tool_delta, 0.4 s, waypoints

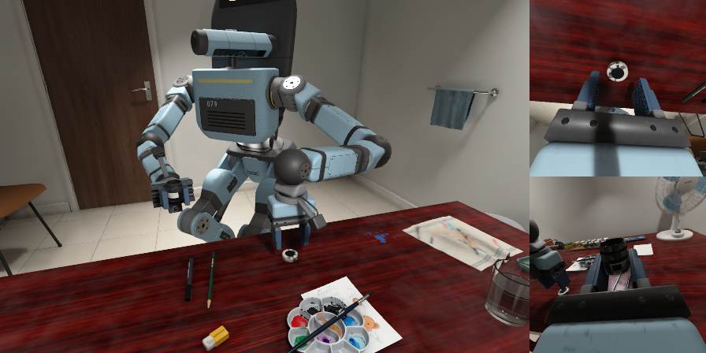R -197 260 561, 39 -21 -90, -92 0 -40, 33. L 55 362 554, 0 100 0, -97 0 -24, 53. Camera 1163, 0 35 94, 100 1 0

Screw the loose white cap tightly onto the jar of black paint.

R500500500500500500493 L500500537500500500495
